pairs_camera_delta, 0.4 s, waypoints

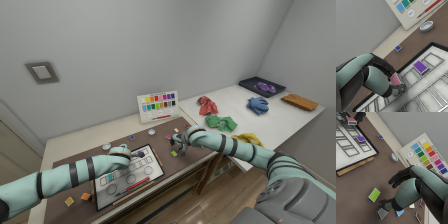R 42 187 644, -4 78 62, -60 -52 61, 41, tips 12 13 105, 18 66 105, 3 66 105. L -205 223 626, 3 69 72, 48 62 -62, 27, tips 13 -19 104, 17 -59 105, 3 -59 105. Base. Camera 626, 4 -78 -62

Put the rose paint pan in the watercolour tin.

R: position x=-4 y=+4 z=+0 rotation rx=-0.1 ry=+0.4 rz=+0.4 grip=+1 thumb thumb_x=+0 thumb_y=+0 thumb_z=+0 index index_x=+0 index_y=+1 index_z=+0 middle middle_x=+0 middle_y=+0 middle_z=+0 | L: position x=-2 y=+3 z=+2 rotation rx=+0.2 ry=-0.6 rz=-0.3 grip=-15 thumb thumb_x=+0 thumb_y=-12 thumb_z=-2 index index_x=+0 index_y=+7 index_z=-1 middle middle_x=+0 middle_y=+4 middle_z=-1 | base forward=+0 left=+0 turn_left=+0.0
